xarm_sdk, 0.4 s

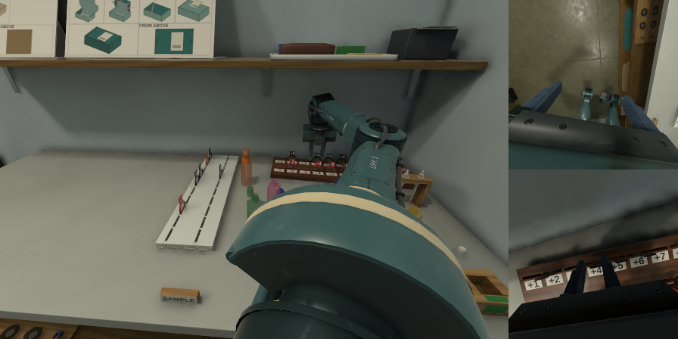R 144 -871 60, 1 -34 -94, -97 -24 8, 28. L 520 169 247, 0 0 -100, 0 -100 0, 110. Base. Head -67 29. Camera 65 -83 409, 34 -80 -49, -92 -39 0
right.set_servo_cartesian([143.7, -871.1, 59.7, 175.0, -19.3, -74.2])
right.set_gripper_position(219)
left.set_servo_cartesian([520.0, 169.2, 247.1, 180.0, 0.0, 0.1])
left.set_gripper_position(850)
base.move(0.0, 0.0, 0.0)
head.move(-66.8, 29.2)

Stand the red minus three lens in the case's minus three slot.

right.set_servo_cartesian([148.5, -865.0, 86.0, 175.1, -19.8, -72.2])
right.set_gripper_position(273)
base.move(0.0, -0.1, 0.0)
